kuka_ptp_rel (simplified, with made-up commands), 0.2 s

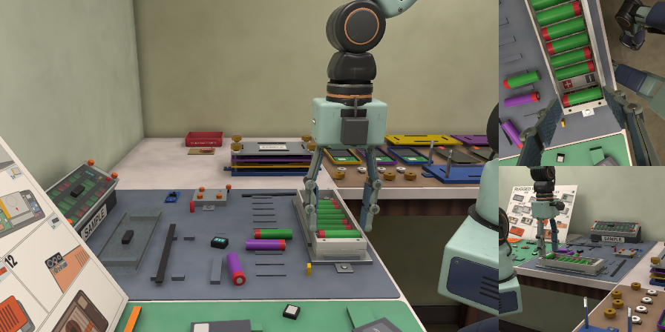R joints -55 -3 -14 138 -1 46 91, 247 190 887, 0 0 -100, -75 -66 0, 71. Torso joints 251. Base. Camera -9 705 1146, 62 -72 -30, -76 -65 0

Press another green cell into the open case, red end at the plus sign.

PTP_REL {A1 0.01, A2 -0.06, A3 0.00, A4 0.01, A5 -0.02, A6 0.02, A7 0.01}
GRIP(30.9)
